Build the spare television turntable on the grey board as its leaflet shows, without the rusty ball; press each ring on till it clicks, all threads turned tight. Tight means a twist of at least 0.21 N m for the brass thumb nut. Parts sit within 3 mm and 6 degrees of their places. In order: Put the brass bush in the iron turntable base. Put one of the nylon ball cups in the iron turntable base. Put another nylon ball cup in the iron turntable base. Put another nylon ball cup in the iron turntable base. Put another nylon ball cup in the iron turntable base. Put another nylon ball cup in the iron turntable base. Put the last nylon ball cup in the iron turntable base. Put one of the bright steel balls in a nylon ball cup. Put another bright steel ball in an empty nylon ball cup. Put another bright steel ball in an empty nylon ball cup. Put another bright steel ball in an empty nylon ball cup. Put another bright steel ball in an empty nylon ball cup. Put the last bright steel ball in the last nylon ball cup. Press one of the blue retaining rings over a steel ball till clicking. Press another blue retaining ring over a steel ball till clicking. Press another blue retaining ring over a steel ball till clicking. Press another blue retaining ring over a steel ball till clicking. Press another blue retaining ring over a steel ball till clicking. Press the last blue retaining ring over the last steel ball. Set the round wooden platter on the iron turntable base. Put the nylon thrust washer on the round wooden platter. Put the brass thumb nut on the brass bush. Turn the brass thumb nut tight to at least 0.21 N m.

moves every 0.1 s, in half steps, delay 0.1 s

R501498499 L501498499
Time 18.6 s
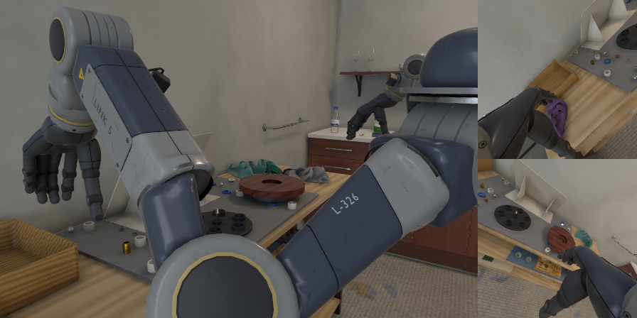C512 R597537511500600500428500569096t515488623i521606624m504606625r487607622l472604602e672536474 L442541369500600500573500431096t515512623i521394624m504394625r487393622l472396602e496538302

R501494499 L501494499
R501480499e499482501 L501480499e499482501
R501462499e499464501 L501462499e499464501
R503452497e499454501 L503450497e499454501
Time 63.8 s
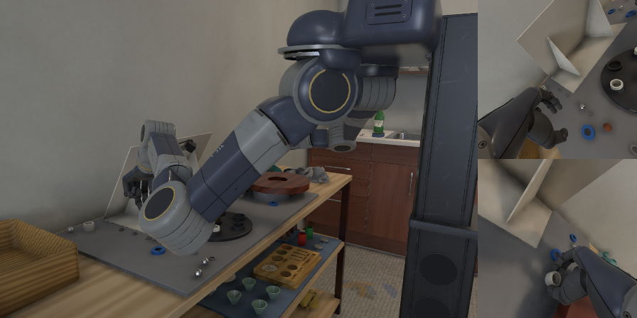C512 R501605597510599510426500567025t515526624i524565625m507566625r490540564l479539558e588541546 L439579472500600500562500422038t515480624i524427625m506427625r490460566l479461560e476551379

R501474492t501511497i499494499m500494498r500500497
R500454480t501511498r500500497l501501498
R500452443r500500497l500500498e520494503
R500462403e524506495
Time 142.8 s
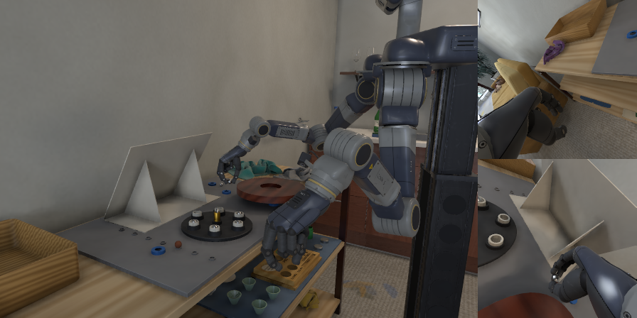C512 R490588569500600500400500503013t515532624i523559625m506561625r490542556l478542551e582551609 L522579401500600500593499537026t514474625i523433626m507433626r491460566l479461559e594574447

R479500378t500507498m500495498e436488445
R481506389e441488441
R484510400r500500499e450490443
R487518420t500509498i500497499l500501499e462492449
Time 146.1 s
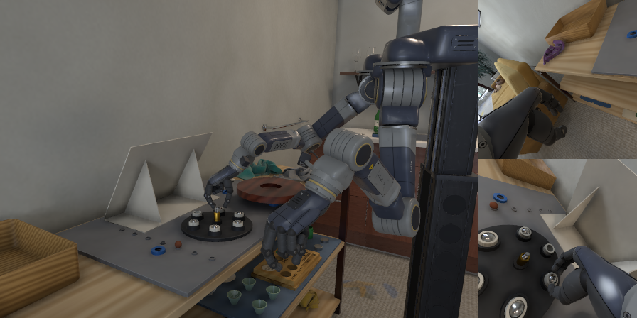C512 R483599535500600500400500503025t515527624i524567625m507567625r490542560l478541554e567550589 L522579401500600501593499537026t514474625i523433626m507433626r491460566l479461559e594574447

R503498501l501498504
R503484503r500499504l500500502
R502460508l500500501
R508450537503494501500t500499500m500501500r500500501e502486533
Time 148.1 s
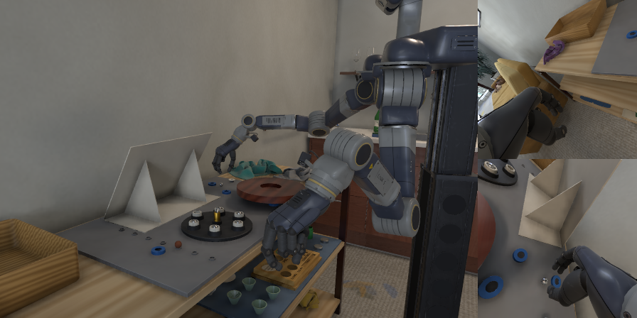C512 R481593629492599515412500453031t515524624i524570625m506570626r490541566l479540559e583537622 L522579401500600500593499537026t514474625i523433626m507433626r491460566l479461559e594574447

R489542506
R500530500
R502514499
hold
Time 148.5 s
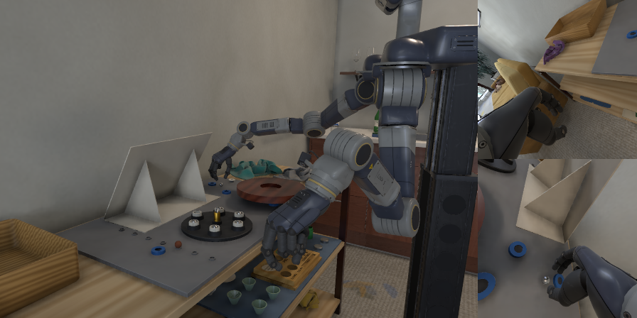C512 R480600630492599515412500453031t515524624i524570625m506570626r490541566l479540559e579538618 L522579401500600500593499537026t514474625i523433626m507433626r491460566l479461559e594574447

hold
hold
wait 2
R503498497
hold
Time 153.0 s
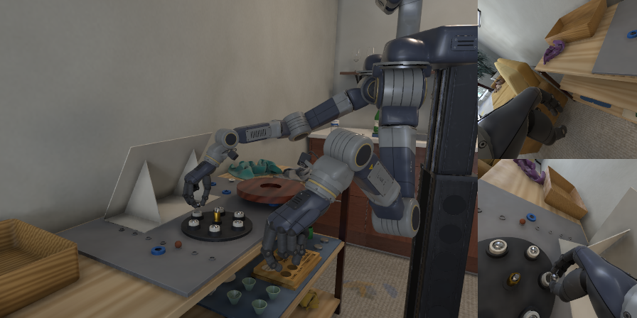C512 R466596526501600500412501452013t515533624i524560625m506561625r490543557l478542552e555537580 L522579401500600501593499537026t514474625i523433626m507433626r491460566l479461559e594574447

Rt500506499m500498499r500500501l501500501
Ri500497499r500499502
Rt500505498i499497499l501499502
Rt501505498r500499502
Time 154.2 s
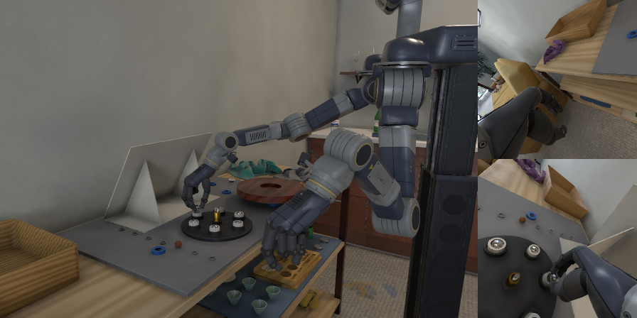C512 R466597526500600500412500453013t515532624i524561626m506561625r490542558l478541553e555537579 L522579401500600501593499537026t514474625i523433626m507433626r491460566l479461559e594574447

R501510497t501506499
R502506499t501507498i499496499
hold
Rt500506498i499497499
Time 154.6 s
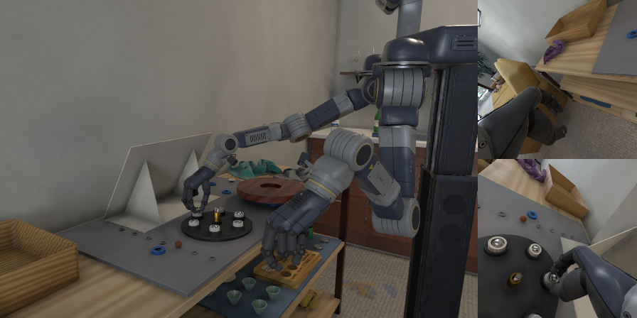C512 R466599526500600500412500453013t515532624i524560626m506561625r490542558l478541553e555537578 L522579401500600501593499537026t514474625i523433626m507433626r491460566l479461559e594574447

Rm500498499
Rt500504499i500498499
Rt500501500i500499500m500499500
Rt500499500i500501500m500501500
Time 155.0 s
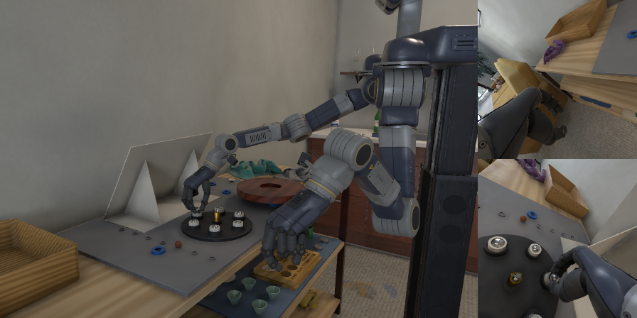C512 R466599526500600500412500453014t515532624i524561625m506561625r490542558l478541553e555538578 L522579401500600501593499537026t514474625i523433626m507433626r491460566l479461559e594574447

Rt500498500i500502500m500502500
Rt500497500i500504500m500504500
Rt500496500i500506500m500505500r500500501l500500501
Rr500498503l501498503
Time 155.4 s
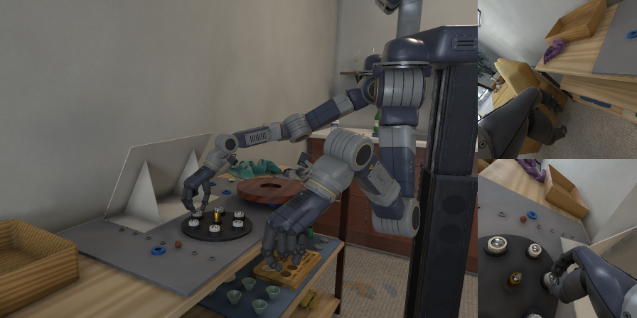C512 R466599526500600500412500453022t515528624i524565626m506565625r490542559l478541553e555538578 L522579401500600501593499537026t514474625i523433626m507433626r491460566l479461559e594574447

Rr501498504
Rl500500503
R503496501r500500502l500500502
R503490501r500500502l501499502
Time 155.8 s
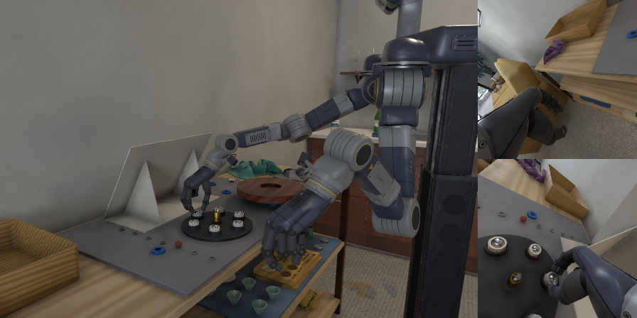C512 R466599526500600500412500453026t515527624i524568626m506567625r490540562l478540557e555538578 L522579401500600501593499537026t514474625i523433626m507433626r491460566l479461559e594574447

R504474501r500500502l501499502
R507456508r500500502
R516444530l500500501e504488545
R528444554r500501501e513492565
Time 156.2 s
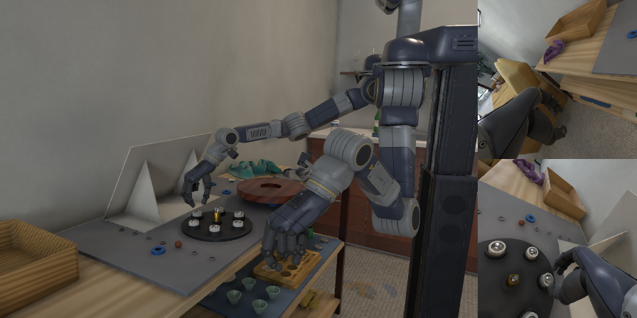C512 R466592527500600500412500453026t515527624i524568626m506567625r490540565l479539559e555537581 L522579401500600501593499537026t514474625i523433626m507433626r491460566l479461559e594574447

R534462567
R537486568
R532498559
R526502548
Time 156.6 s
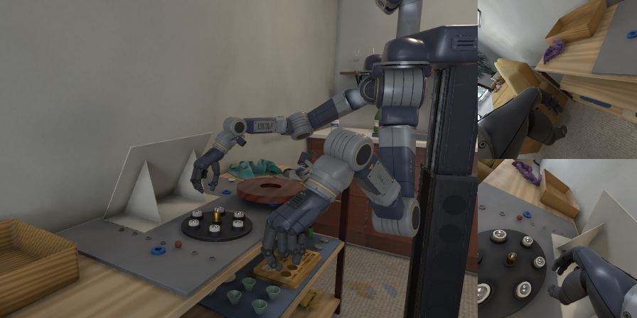C512 R474586542500600500412499453026t515527624i524568626m506567625r490541566l479539559e562539597 L522579401500600501593499537026t514474625i523433626m507433626r491460566l479461559e594574447

R519504534
R514504523
hold
R503500503
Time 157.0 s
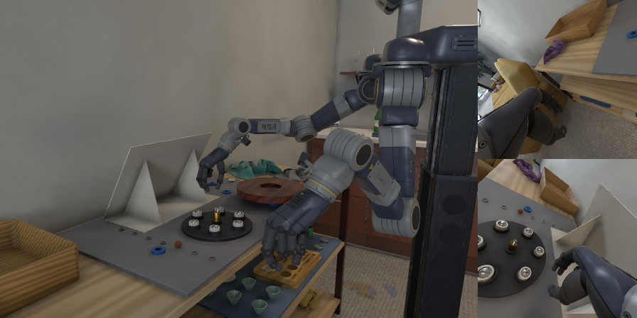C512 R476587547500600500412500453026t515527624i524568626m506567625r490541566l479539559e565540601 L522579401500600501593499537026t514474625i523433626m507433626r491460566l479461559e594574447

hold
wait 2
Rt500495501i499506501m500496497
Rt500483502i497519502m499483484
Rt500470501i494530500m500477466
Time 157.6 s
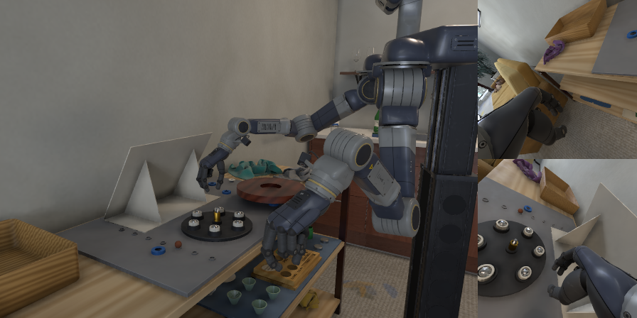C512 R476587547500600500412500453029t515524625i523572626m506564623r490541566l479539559e566541601 L522579401500600501593499537026t514474625i523433626m507433626r491460566l479461559e594574447

Rt501468498i495527498m501484457
Ri494518496m501494472
Rt500490497
Rm500500495
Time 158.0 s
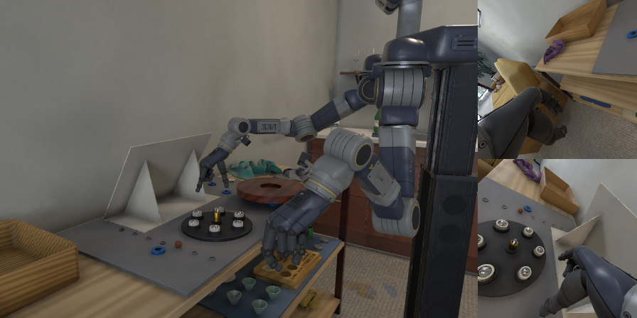C512 R476587547500600500412500453069t515490624i516604624m506543579r490541566l479539559e566541601 L522579401500600501593499537026t514474625i523433626m507433626r491460566l479461559e594574447

Rm500501496
hold
R504498505t500503501i500497501
R516498529500506500500
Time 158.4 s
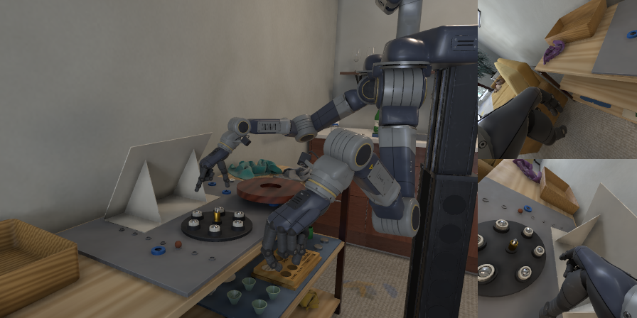C512 R476587547500600500412500453071t515488623i515605624m506544575r490541566l479539559e566541601 L522579401500600501593499537026t514474625i523433626m507433626r491460566l479461559e594574447

R531500555500514500500t500505502e533510538
R538500572500516500500t500503501i500497501
R540498577500516500500t500505501i500495501
R540500577500518500500m500500499
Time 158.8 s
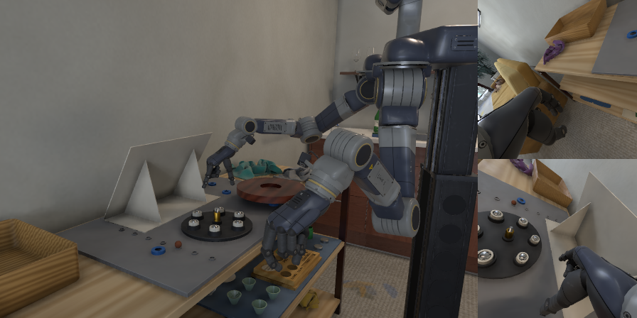C512 R482587559500600500408500461065t515493624i515601625m506544575r490541566l479539559e572543608 L522579401500600501593499537026t514474625i523433626m507433626r491460566l479461559e594574447

R539500576500518500500t500501500i500499500m500499500
R539500576499518498500t500501500i500498500e552512531
R540498577499518498500t500503501i500496501m500500499e552508529
R540498577500518500500t500501500i500499500m500501500e554512523
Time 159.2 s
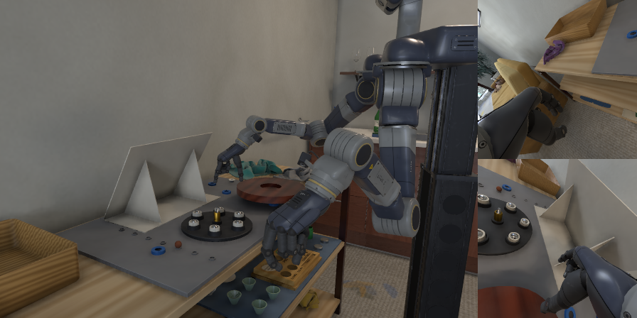C512 R491587576500600499403500475059t515496625i515597626m506543574r490541566l479539559e585547615 L522579401500600501593499537026t514474625i523433626m507433626r491460566l479461559e594574447

R541500575502518499500t500504499i500498499e552512519
R541500575502518499500t500506498
R539498576500516500500t500504499i500497499
R538498578499516498500t500503499i500495497
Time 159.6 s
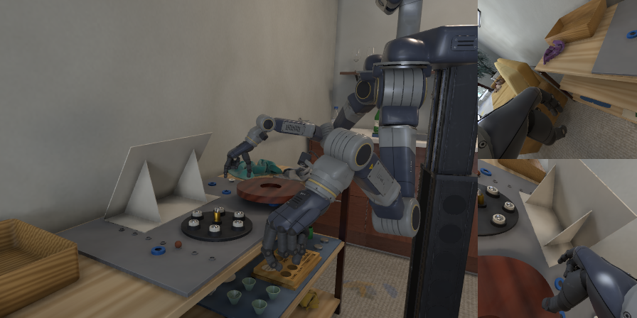C512 R499587593499600500401499488052t515502624i515594625m506544574r490541566l479539559e597550619 L522579401500600501593499537026t514474625i523433626m507433626r491460566l479461559e594574447

R538500578499518498500t500505495i500493495
R539500576500518500500t500505493i500494493e545504509
R541500575502518499500t500504493i500495492e545502509
R539504576502518499500t500504492i500496493e541504503
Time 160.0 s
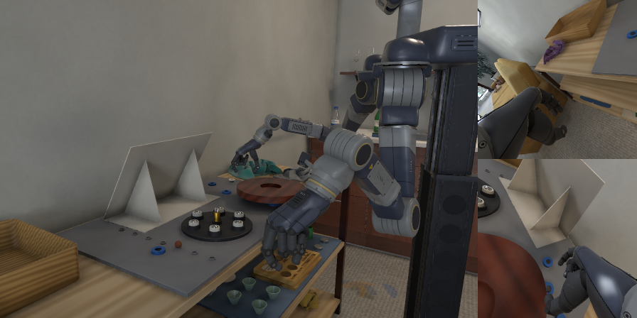C512 R508587610500600500400500501041t516508618i515585618m506544574r490541566l479539559e608552621 L522579401500600501593499537026t514474625i523433626m507433626r491460566l479461559e594574447

R539512576500518500500t500504498i500498500m500499499e539506498
R539528576500518500500t499502497i499499497m500499500e539510491
R536546570500516500500t500502499i500499499e536516486
R527560552500512500500t500504499i501496499m500500499r500500499l500500499e524518482
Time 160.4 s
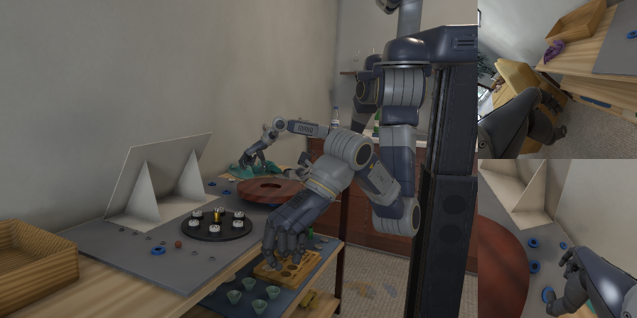C512 R516592626500600500401500515035t515512613i515581613m506543574r490541566l479539559e617554620 L522579401500600501593499537026t514474625i523433626m507433626r491460566l479461559e594574447

R519564534500508500500t501503495i501498496m500501500r499500500l500500501e515518480
R512558517502504499500t500501500i500498499l501500500e507516483
R506548506502502499500t500498499i500501497m500500501r500500501l500500501e502512487
R503526501t499499501i499500500
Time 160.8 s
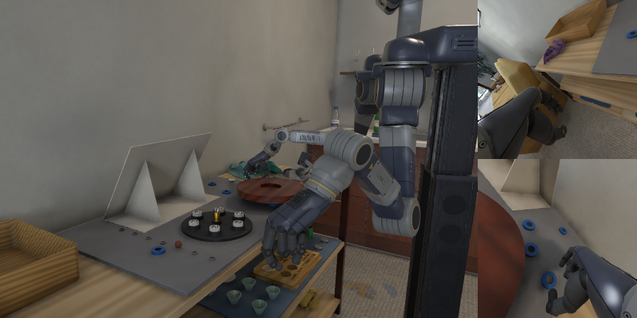C512 R519605633500600500402500520031t516515611i516578611m506544574r490540566l479539560e622558616 L522579401500600501593499537026t514474625i523433626m507433626r491460566l479461559e594574447

R502508499t500503499i500497499m500500498r500500499l500500499
Rt500499500i500501500m501500500r500499500l501500500
Rt500502499i500499499m500500499r500500499l501500499
Rt500504499i500496498m500500497r500500497l500500498
Rt500506499i501494498l501500497
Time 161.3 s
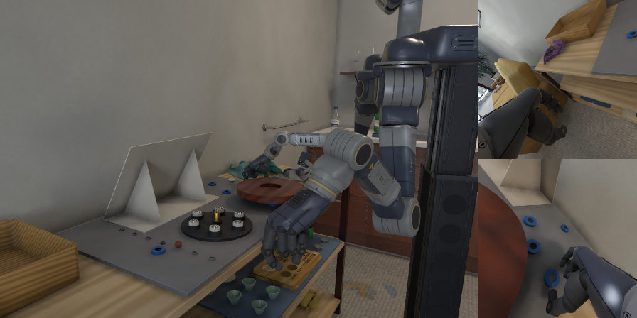C512 R519607633500600500402500520031t515515611i516578610m507544574r490540566l479539559e622559615 L522579401500600500593499537026t514474625i523433626m507433626r491460566l479461559e594574447

Rt500499497i500502498m500500502r500500502l500500501
R499498498r500500502
Rr500500502
Rr500500501
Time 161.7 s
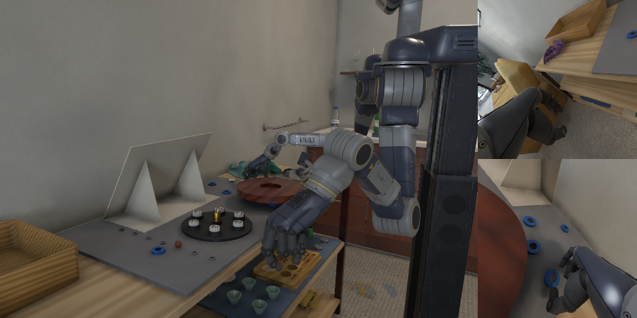C512 R519607633500600500402500520028t515517608i516577608m506544574r490540565l479539559e621559615 L522579401500600501593499537026t514474625i523433626m507433626r491460566l479461559e594574447

R502498499
hold
R502504499
R501516497
R501524496t502507499i501493500
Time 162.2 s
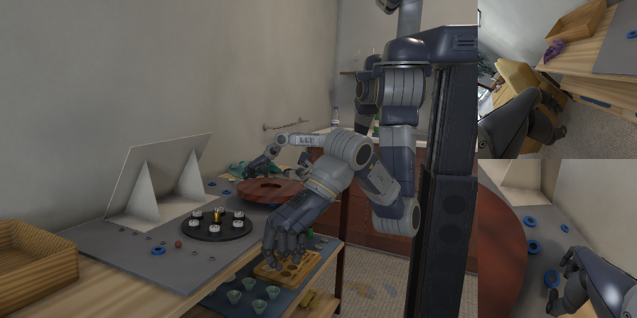C512 R519609633500600500402500520030t515516607i516578607m506544574r490540566l479539560e621559615 L522579401500600501593499537026t514474625i523433626m507433626r491460566l479461559e594574447

R501522497t501503500i500499500
R502514499t501503499i501496499m500500498r500501498l500500498
R502506499t500503499i500495500m500499500r500501500l501500500
Ri500495501m500500501r500500501l500500501
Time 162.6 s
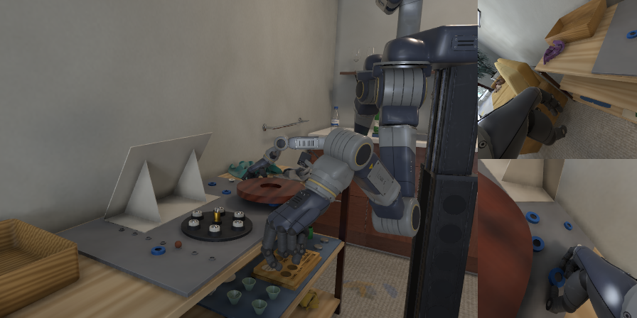C512 R519612633500600500402500520022t517521606i517573607m506544573r490541565l479539559e621560614 L522579401500600501593499537026t514474625i523433626m507433626r491460566l479461559e594574447

Ri500496501m500500501l500500501
Rt500499500i500499499
Rt500501500i500497499m500500497r500500497l500500498
Rt500501500i500498499l501500497
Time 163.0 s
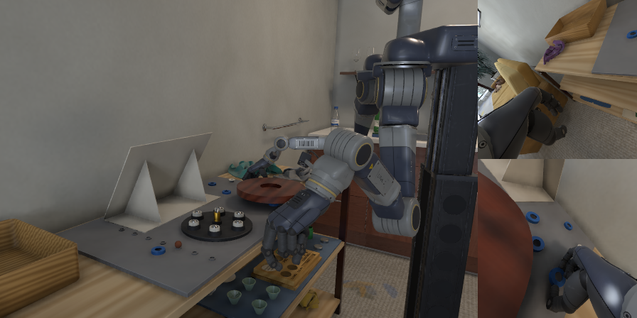C512 R519612633500600500402500520021t516521606i517571607m506544574r490540566l478539559e621560614 L522579401500600501593499537026t514474625i523433626m507433626r491460566l479461559e594574447

Rt500503500i500497500m500500497r500500497
R502496499i500496499m500500497r500500497l501501497
R501472497m500500497r500500497
R499442492t501503499m500500497
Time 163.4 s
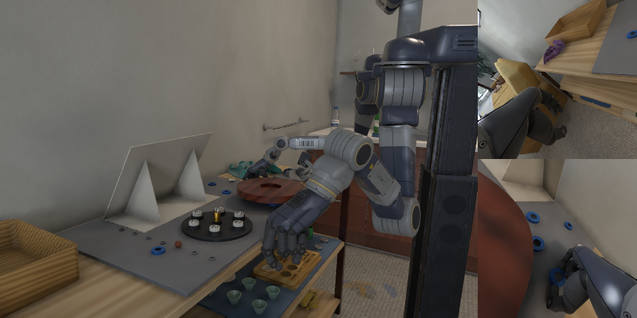C512 R519610632500600500402500520020t516522607i517570607m506544569r490540561l479540555e621560614 L522579401500600501593499537026t514474625i523433626m507433626r491460566l479461559e594574447

R489420466m500500497r500501498l500501498
R476414434500498500500e476484518
R465434404500494500500e462488512
R460464385500494500500e451498499
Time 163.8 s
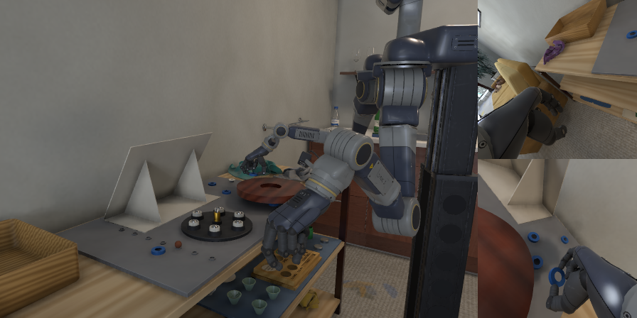C512 R515595623500600500402500519020t517522607i517570607m506544566r490541560l479541554e619558616 L522579401500600500593499537026t514474625i523433626m507433626r491460566l479461559e594574447

R455486376498494501500e444504489
R455496376498494501500e436502485
R457498375500492500500e431500481
R457498375500492500500e425496476
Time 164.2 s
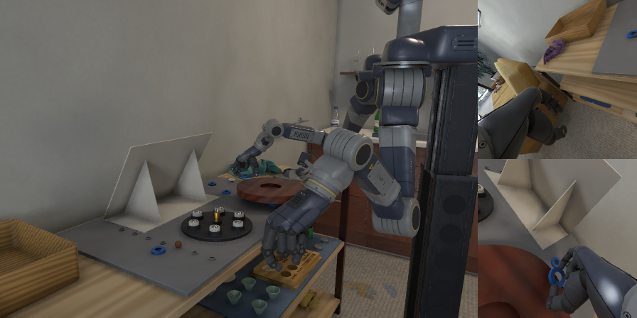C512 R505592596500600500401500514020t517522607i517570607m506544566r490541559l479541553e607558615 L522579401500600500593499537026t514474625i523433626m507433626r491460566l479461559e594574447

R456498378500494500500e421492471
R456498378501494502500e417488466
R457500375499494503500e417484460
R458500377499494503500e417480451
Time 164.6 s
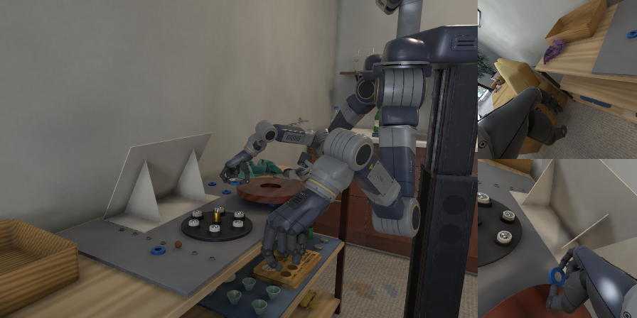C512 R495592568500600500400500509020t517522607i517570607m506544566r490541559l479541553e589556609 L522579401500600500593499537026t514474625i523433626m507433626r491460566l479461559e594574447

R460504385500494500500
R464508396500494500500
R470516413499494503500
R478526433
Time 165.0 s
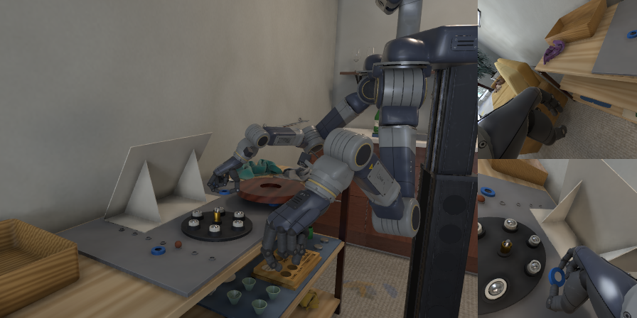C512 R485594542500600500400500505020t517522607i517570607m506544566r490541559l479541553e570551594 L522579401500600501593499537026t514474625i523433626m507433626r491460566l479461559e594574447

R486530458
R495528478
R500518494
R502508499
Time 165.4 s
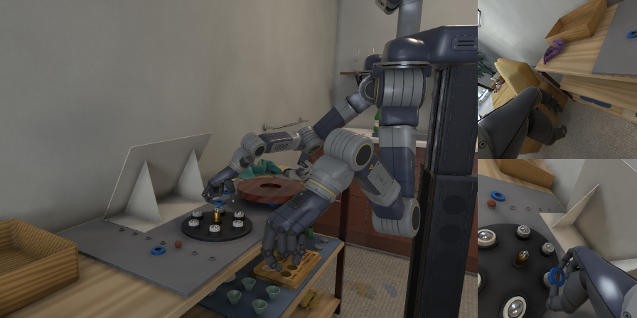C512 R483600535500600500400500504020t517522607i517570607m506544566r490541559l479541553e568551588 L522579401500600501593499537026t514474625i523433626m507433626r491460566l479461559e594574447

Re497494505
hold
hold
hold
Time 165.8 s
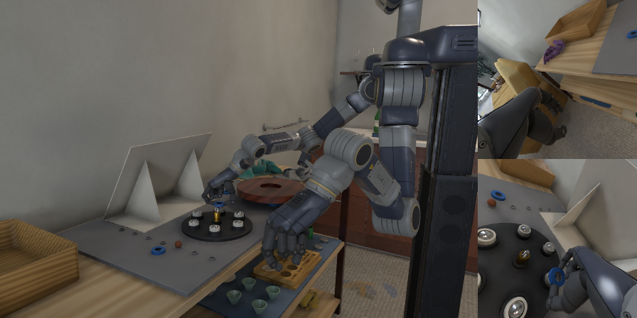C512 R483601535499600500400500504020t517522607i517570607m506544566r490541559l479541553e568551589 L522579401500600501593499537026t514474625i523433626m507433626r491460566l479461559e594574447

hold
hold
R503498503
hold
R503500503
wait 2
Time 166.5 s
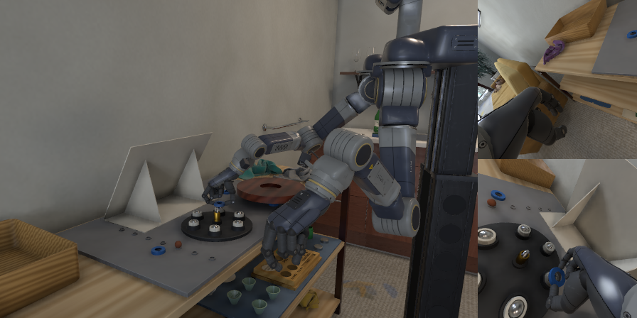C512 R483601536500600500400500504020t517522607i517570607m506544566r490541559l479541553e568551589 L522579401500600501593499537026t514474625i523433626m507433626r491460566l479461559e594574447

R503506501
R503514501
R502518499
R500516500
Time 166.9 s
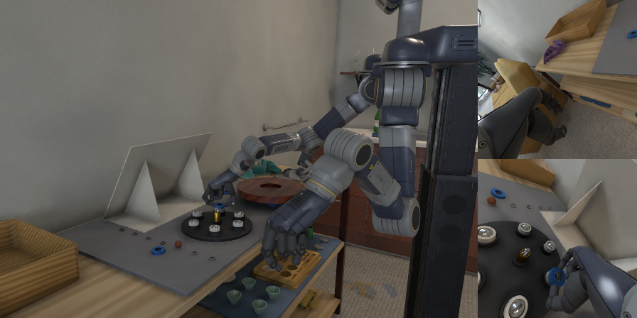C512 R483603536500600500400500504020t517522607i517570607m506544566r490541559l479541553e568551589 L522579401500600501593499537026t514474625i523433626m507433626r491460566l479461559e594574447

hold
hold
R503500503
Rt499503499i501497500r499501499
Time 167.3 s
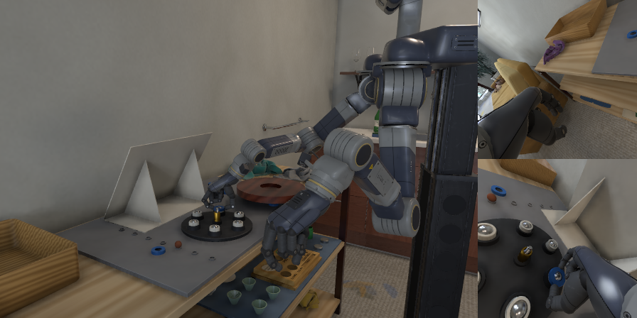C512 R483605536500600500400500504020t517522607i517570607m506544566r490541559l479541553e569552588 L522579401500600501593499537026t514474625i523433626m507433626r491460566l479461559e594574447

hold
R503500501
hold
Rt500502499i500497499
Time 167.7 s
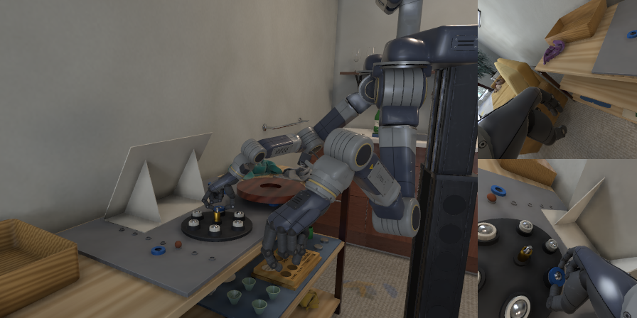C512 R483605536499600500400499504020t517522607i517571608m506544566r490542559l479541553e569552588 L522579401500600501593499537026t514474625i523433626m507433626r491460566l479461559e594574447

Rt500501500i500499500
Rt500499500i500501500
Rt500497500i500503500
Rt500496500i500503500
hold
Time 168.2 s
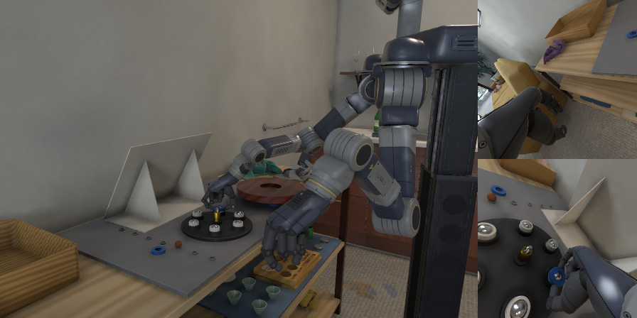C512 R483605536500600500400500504022t516521607i517572608m506544566r490542559l479541553e569552588 L522579401500600501593499537026t514474625i523433626m507433626r491460566l479461559e594574447

Rt500499500m500500503r500500502l500500502
Ri499501500m500500505r500500503l500499504
R503492501m500500506r500501503
R503480501m500500504r500500502l501498503
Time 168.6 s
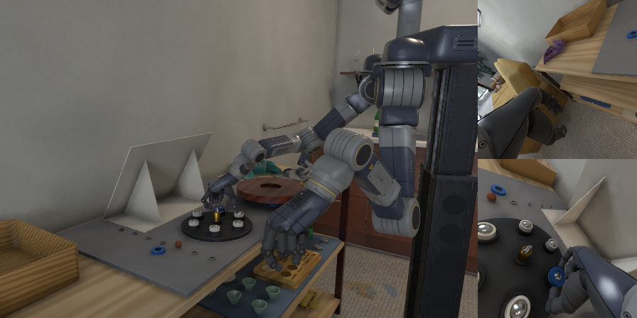C512 R483605536500600500400500504026t516518607i517574608m506543569r490542561l478540555e569552588 L522579401500600501593499537026t514474625i523433626m507433626r491460566l479461559e594574447

R503474501t501507500i501493500m500500503r500498504l501499503
R503482501t501512500i501488500
Ri501492500
Ri500495500r500500501
